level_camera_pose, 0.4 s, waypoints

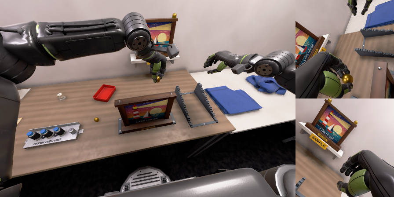R 316 277 461, -18 87 47, -30 -50 81, 20, tips 15 29 125, 21 65 126, 4 65 126, -12 65 122, -28 66 109. L 44 270 371, 0 100 1, -60 1 -80, 18, tips 16 -29 125, 22 -63 126, 4 -62 125, -13 -56 122, -28 -58 109. Base. Camera 553, 0 74 67, 100 0 0
R579569365482587547470450581020t500500500i500500500m500500500r500500500l500500500 L511567343500600501440501420018t500500500i500500500m500500500r500500500l500500500 B500500500

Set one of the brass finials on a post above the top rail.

R579569365482587547470450581021r500499500 L525569331499600501456500410004t502482495i499513495m500505498l500499500
